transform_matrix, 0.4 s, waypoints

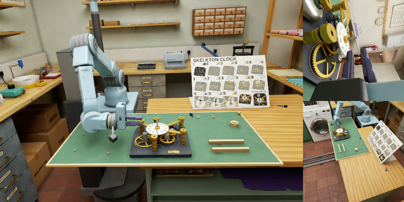R 268 -513 105, 100 -4 -5, 5 -1 100, 14. Base. Camera 364 -1211 482, -6 92 -38, 100 4 -5
matrix: 0.038 0.050 0.998 0.268 0.999 -0.010 -0.037 -0.513 0.008 0.999 -0.050 0.105; gripper: 0.014
base: 0.000 0.000 0.000

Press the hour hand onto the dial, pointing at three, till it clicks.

matrix: 0.038 0.049 0.998 0.268 0.999 -0.010 -0.037 -0.513 0.008 0.999 -0.050 0.105
base: 0.000 -0.037 0.000
